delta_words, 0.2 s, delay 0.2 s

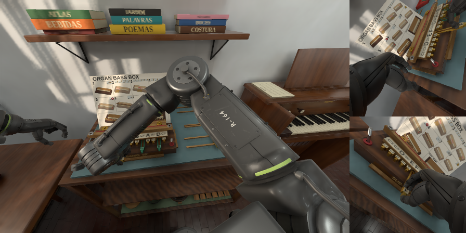R -218 447 254, 0 100 -1, -15 1 99, 19, tips 12 24 104, 19 56 105, 5 56 105, -8 36 47, -18 35 43. L -466 368 297, 0 100 0, -49 0 -87, 32, tips 12 -17 104, 20 -62 105, 5 -61 105, -8 -34 55, -18 -32 50. Base. Head -24 40. Camera 520, 0 64 77, 100 0 0

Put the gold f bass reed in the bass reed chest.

R left 7 down 2 away 46 tipaway 2 close 15t501514496i500494499m500491496r500499500l501499501 L right 0 close 1t500500500m500501500r500500500l501500500 B500500500 E501500
